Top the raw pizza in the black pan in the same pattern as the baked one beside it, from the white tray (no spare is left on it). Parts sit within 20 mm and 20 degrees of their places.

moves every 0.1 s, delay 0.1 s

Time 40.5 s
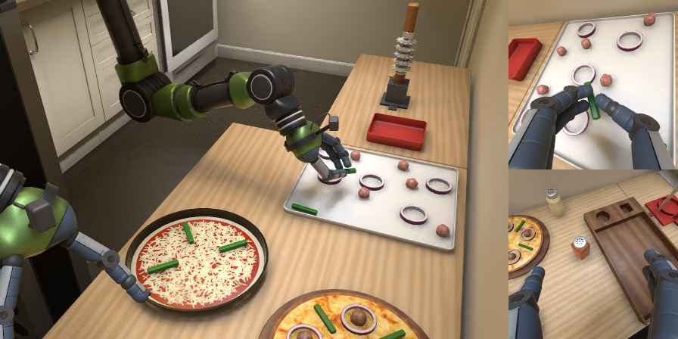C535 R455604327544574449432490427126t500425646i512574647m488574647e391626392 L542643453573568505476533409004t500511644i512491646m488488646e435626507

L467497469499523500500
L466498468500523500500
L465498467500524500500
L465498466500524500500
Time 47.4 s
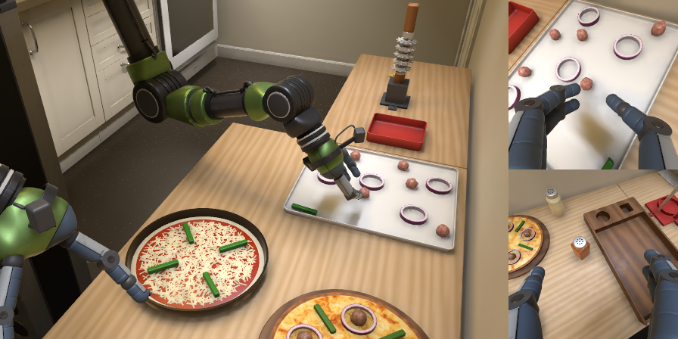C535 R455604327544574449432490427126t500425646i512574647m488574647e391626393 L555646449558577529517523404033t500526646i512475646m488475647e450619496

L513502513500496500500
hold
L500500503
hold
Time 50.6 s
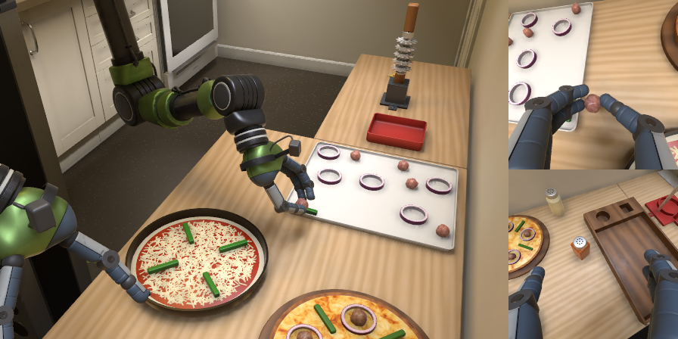C535 R455604327544574449432490427126t500425646i512574647m488574647e391626392 L518642423564576493461524411015t500517645i512486646m488483647e432626501

L446501465499520500500
L446501464500519500500t500498500m500504499
L446502464500518500500
L446503464500517501500
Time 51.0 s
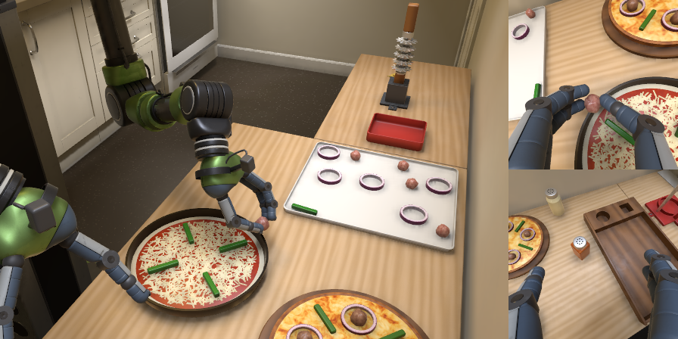C535 R455604327544574449432490427126t500425646i512574647m488574647e391626392 L499642410561576477441524423015t500517645i512486646m488483647e427626501

L446504464500516501500
L448505465500514501500
L451506467499512500500
L458506472499510500500
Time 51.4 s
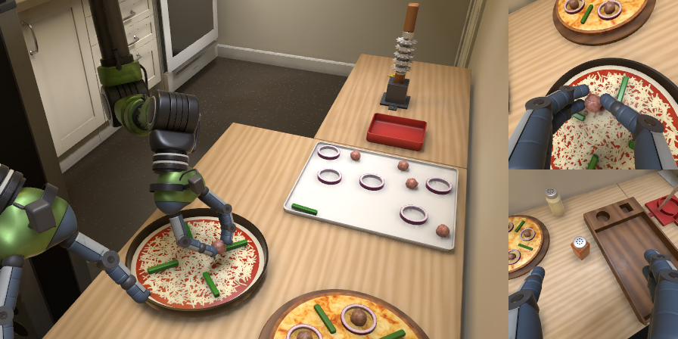C535 R455604327544574449432490427126t500425646i512574647m488574647e391626392 L478644395554577466427524436015t500517646i512486646m488483647e425626498

L467505478499507500500
L478503486500504501500
L488501493
hold
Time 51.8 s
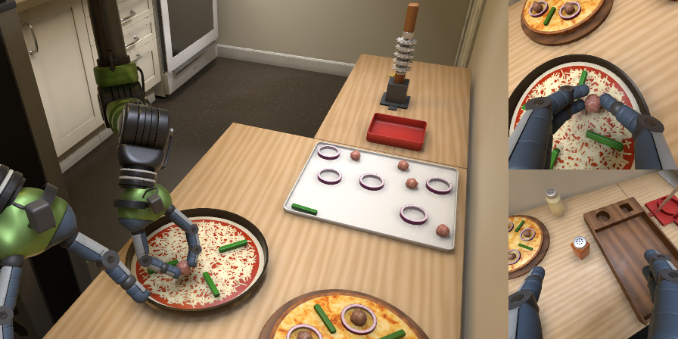C535 R455604327544574449432490427126t500425646i512574647m488574647e391626392 L469646389552577462423523441015t500517646i512486646m488483647e423626496

hold
hold
L500506502
L500512501
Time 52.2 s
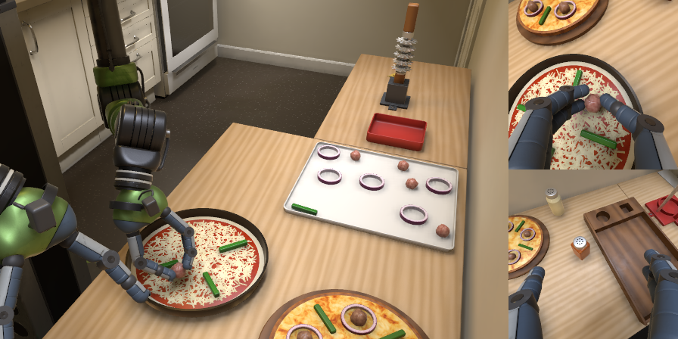C535 R455604327544574449432490427126t500425646i512574647m488574647e391626392 L469646388552577462423523441015t500517646i512486646m488483647e423626496

L500516501
L500514501
L499511501
L499507501m500503499
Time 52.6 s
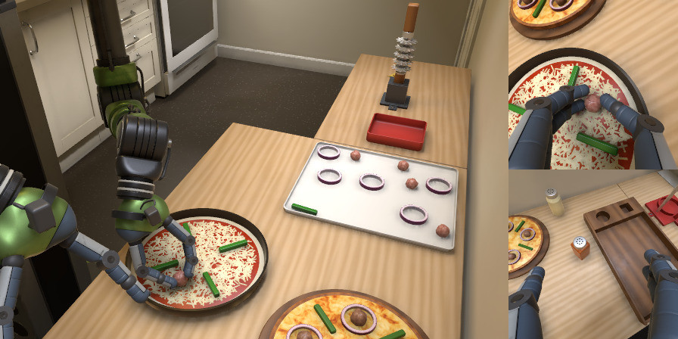C535 R455604327544574449432490427126t500425646i512574647m488574647e391626393 L469652388551577462423523441015t500517646i512486646m488483647e423626498

Lt500499500m500501500
L499499501t500501500i500499500m500499500
L500497502t500502500i500497500m500498500
L500495502t500504500i500496500m500497500
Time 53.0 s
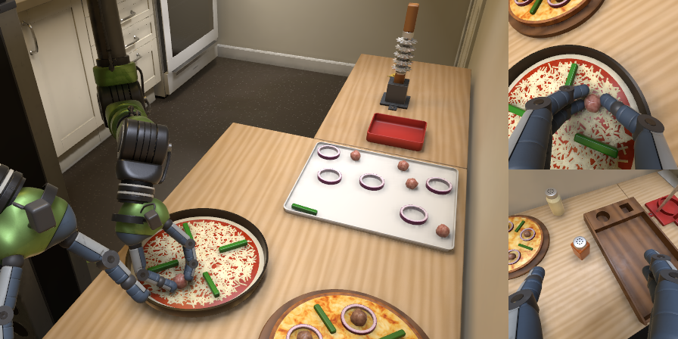C535 R455604327544574449432490427126t500425646i512574647m488574647e391626392 L469652388551577462423523441017t500518646i512486646m488482647e423626498

L500489501t500505500i500495500m500496500
L501483502i500496501
L510480507499500499500t500505500i500493501m500495500
L522480515i500494501
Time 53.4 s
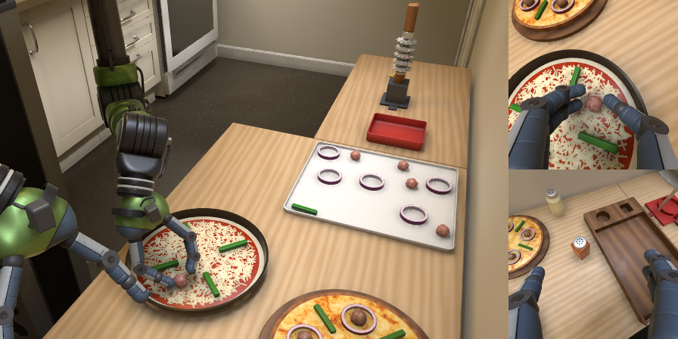C535 R455604327544574449432490427126t500425646i512574647m488574647e391626392 L470647389552577462423523441027t500523646i512480646m488477647e423626497

L537483524499499499500
L547487530i500497500
L553491534500498499500
L555493536
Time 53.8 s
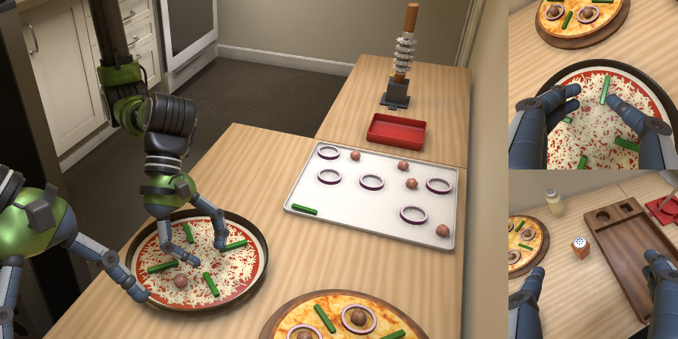C535 R455604327544574449432490427126t500425646i512574647m488574647e391626392 L485643398553576462423523440033t500526646i512475647m488475647e427626499

L555495536499498499500
L556497536
L556498537499499498500
L556499537500499498500
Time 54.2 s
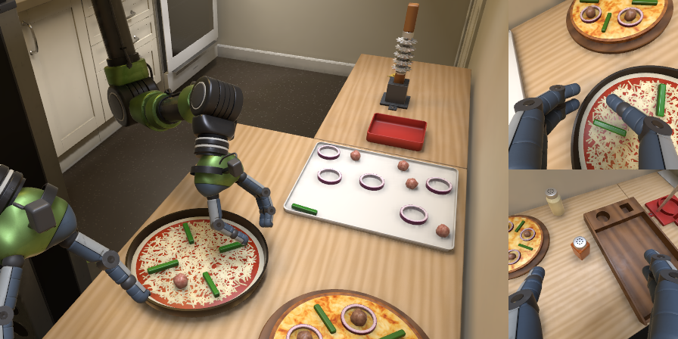C535 R455604327544574449432490427126t500425646i512574647m488574647e391626392 L505641411554575462424523439034t500526646i512475647m488475647e432626501

L556500537500498498500
L556501536
L556500536499498499500
L556501536
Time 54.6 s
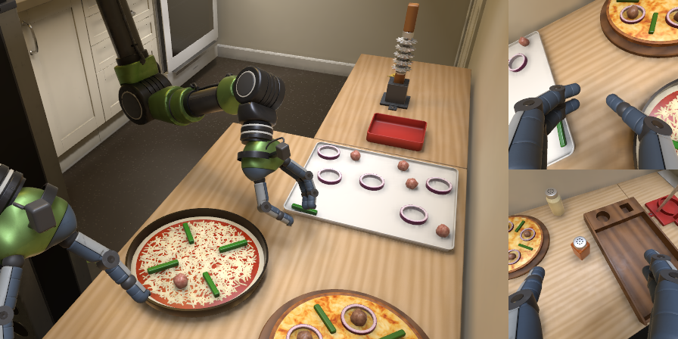C535 R455604327544574449432490427126t500425646i512574647m488574647e391626392 L525642423556574462426524437034t500526646i512475647m488475647e440624501

L556502537
L556502536500499499500
L556503537500498499500
L556503536
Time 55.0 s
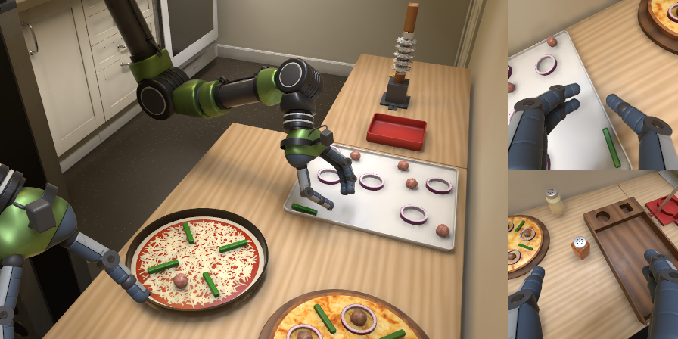C535 R455604327544574449432490427126t500425646i512574647m488574647e391626392 L548643437557573463427524436034t500526646i512475647m488475647e451620502

L556503537500498499500
L556504536
L555504536499499498500
L555505536
